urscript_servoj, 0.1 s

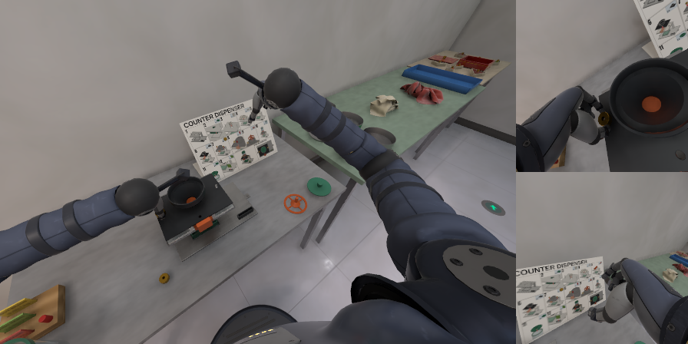R joints 63 39 -43 114 25 -95 82, 627 -205 380, 45 21 -87, 79 -54 29, 43, tips 15 7 124, 15 87 125, 6 44 74, -10 40 66, -22 39 59. L joints 71 39 -84 119 38 -101 100, 502 151 173, -1 1 -100, -90 -43 0, 12, tips 13 -28 124, 17 -65 126, 7 -45 70, -10 -42 62, -22 -40 56. Torso joints 690. Base. Head -21 47. Camera 125 -28 661, 64 -24 -73, -35 -94 0
servoj([1.0984, 0.6847, -0.7511, 1.9812, 0.4361, -1.6543, 1.4257]) # right
rq_move(141) # right
set_thumb([0.015, 0.007, 0.124]) # right
set_index([0.015, 0.087, 0.125]) # right
set_middle([0.006, 0.044, 0.074]) # right
set_ring([-0.010, 0.040, 0.066]) # right
set_little([-0.022, 0.039, 0.059]) # right
servoj([1.2350, 0.6857, -1.4634, 2.0804, 0.6618, -1.7545, 1.7434]) # left
rq_move(224) # left
set_thumb([0.013, -0.028, 0.124]) # left
set_index([0.017, -0.065, 0.126]) # left
set_middle([0.007, -0.045, 0.070]) # left
set_ring([-0.010, -0.042, 0.062]) # left
set_little([-0.022, -0.040, 0.056]) # left
set_torso([0.690])
set_base([0.000, 0.000, 0.0000])
set_head([-0.3623, 0.8176])

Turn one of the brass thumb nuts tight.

servoj([1.0985, 0.6848, -0.7510, 1.9821, 0.4361, -1.6550, 1.4260]) # right
set_index([0.014, 0.087, 0.125]) # right
set_middle([0.006, 0.044, 0.073]) # right
set_little([-0.021, 0.039, 0.059]) # right
servoj([1.2350, 0.6865, -1.4630, 2.0811, 0.6631, -1.7544, 1.7427]) # left
rq_move(255) # left
set_thumb([0.011, -0.047, 0.120]) # left
set_index([0.021, -0.046, 0.120]) # left
set_middle([0.006, -0.045, 0.069]) # left
set_little([-0.021, -0.040, 0.055]) # left
set_base([0.000, 0.000, -0.0002])
